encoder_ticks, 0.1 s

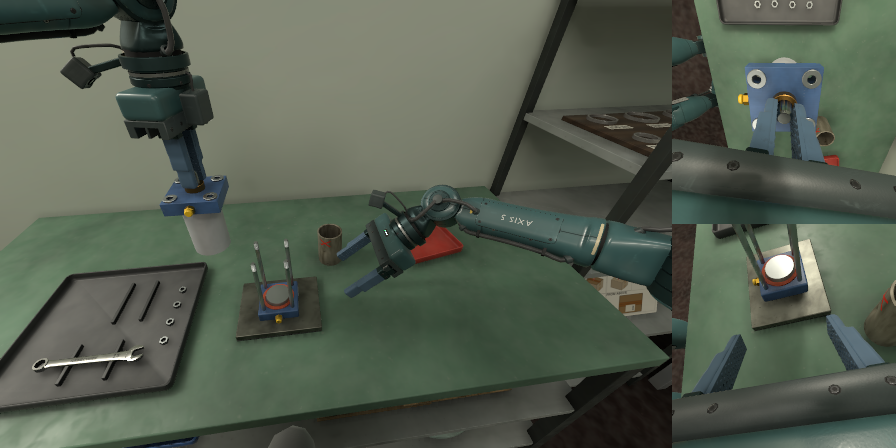R joints 73 46 -85 91 -58 53 -63, 492 -84 93, -1 77 -64, 100 0 -1, 85. L joints 124 26 -110 77 -60 94 124, 508 144 305, -1 2 -100, 98 -22 -1, 15. Torso joints 409. Base. Camera 116 -11 501, 79 -10 -61, -13 -99 0
2874,2574,1085,3081,1387,2646,1329,85,3456,2342,794,2929,1362,3116,3463,15,409,0,0,2048

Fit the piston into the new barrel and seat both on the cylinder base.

2874,2575,1085,3083,1387,2645,1329,85,3452,2265,810,2907,1387,3104,3517,0,410,0,0,2048
